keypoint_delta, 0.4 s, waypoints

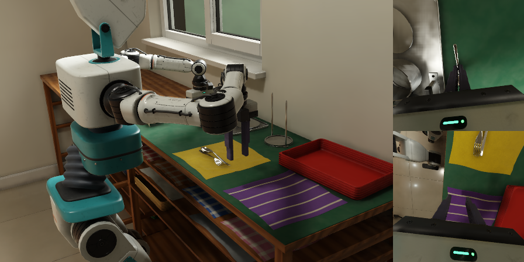R 101 580 1309, 0 100 0, 87 0 49, 46. L -10 686 1897, 0 100 0, -80 0 -60, 5. Base. Camera 702, -2 35 94, 100 5 0

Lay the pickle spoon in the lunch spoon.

R500500500501500499500500501 L500491499504500505496500499 B500500500
